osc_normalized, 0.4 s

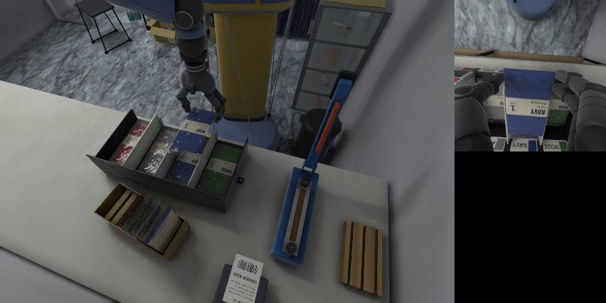R 532 -126 138, 3 -1 -100, 24 97 -1, 95, tips 0 -62 177, 15 56 178, -15 56 178. Base. Camera 1087 39 756, -53 -9 -84, -9 100 -5

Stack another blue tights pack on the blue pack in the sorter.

[-0.018, 0.007, -0.318, -0.004, 0.006, 0.003, -0.05, 0.000, 0.000, 0.000, 0.000, 0.000, 0.000, 0.000, 0.000, 0.000, 0.000, 0.000, 0.000]
